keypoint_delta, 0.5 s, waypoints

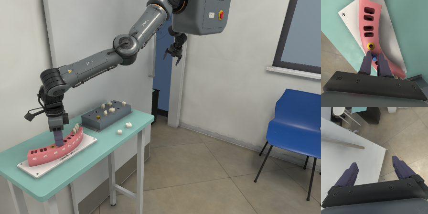R 99 404 1714, -26 84 48, 93 35 -10, 94. L -385 540 784, 0 100 0, -39 0 92, 20. Base. Camera 618, 2 42 91, 100 -6 0

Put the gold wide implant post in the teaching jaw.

R500499500 L501481500476500475521500525 B500500500
